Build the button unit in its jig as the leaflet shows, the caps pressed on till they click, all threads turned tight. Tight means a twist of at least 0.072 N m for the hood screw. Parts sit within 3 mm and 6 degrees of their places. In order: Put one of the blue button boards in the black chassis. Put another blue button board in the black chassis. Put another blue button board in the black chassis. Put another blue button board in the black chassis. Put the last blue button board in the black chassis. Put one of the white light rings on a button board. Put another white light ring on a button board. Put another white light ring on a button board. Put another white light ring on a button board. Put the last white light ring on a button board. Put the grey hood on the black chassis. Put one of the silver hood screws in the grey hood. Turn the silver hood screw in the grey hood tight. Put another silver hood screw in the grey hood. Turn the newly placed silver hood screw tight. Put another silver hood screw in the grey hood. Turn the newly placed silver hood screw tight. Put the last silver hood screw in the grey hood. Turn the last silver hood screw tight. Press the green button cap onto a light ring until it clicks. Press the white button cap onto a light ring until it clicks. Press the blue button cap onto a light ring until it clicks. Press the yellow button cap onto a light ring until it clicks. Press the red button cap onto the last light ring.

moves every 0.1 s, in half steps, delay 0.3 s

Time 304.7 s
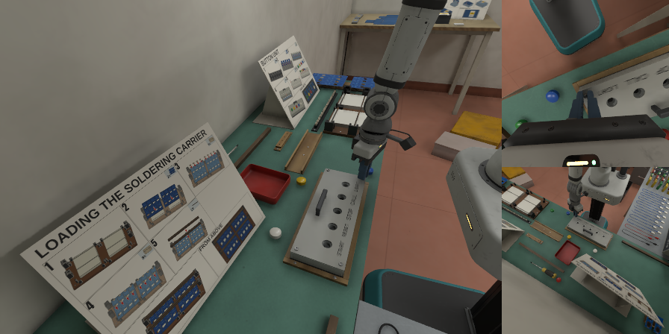C538 R573633401500600501431500428007e592483389

hold
hold
hold
R502500499
hold
hold
R502502499
R502504499
R502506499
R502508499
R500500500
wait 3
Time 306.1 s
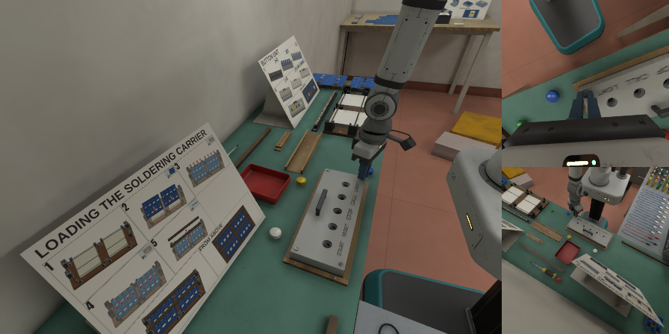C538 R573633401500600501431500428007e592483389

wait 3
R502502499
hold
hold
R502504499
hold
hold
R500502500
R503504500
hold
R503504498
hold
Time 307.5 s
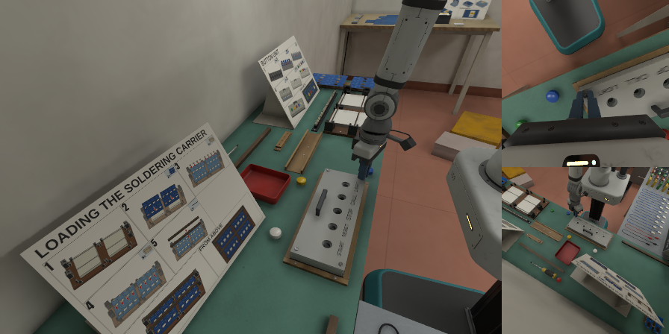C538 R573633401500600501431500428007e592483389

R503502498
R500502497
R499504496
R500504497
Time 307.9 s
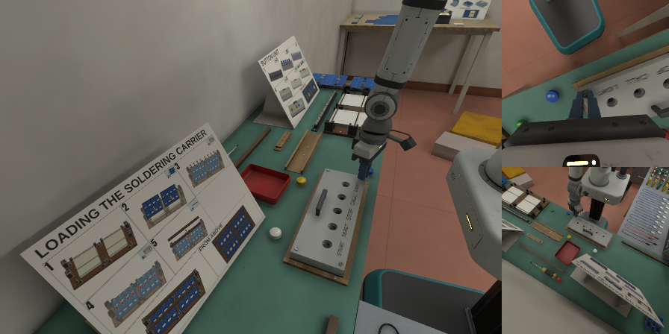C538 R573633401500600501431500428007e592483389

R499504498
R497504500
hold
R498502501
